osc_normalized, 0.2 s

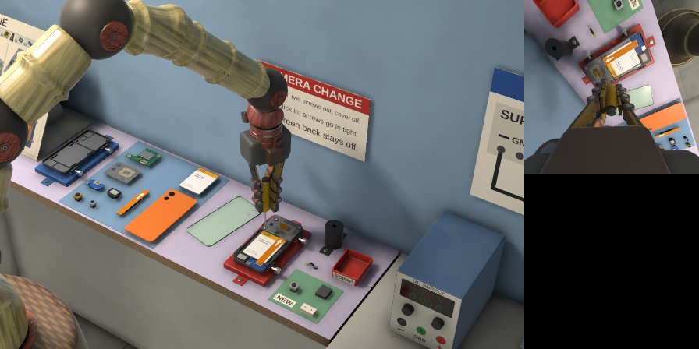R 642 -134 105, 0 1 -100, -92 39 0, 15. Camera -438 -1000 1280, 61 49 -62, 63 -78 0

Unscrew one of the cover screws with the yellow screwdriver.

[-0.002, 0.000, 0.000, -0.010, 0.003, 0.684, 1.00]
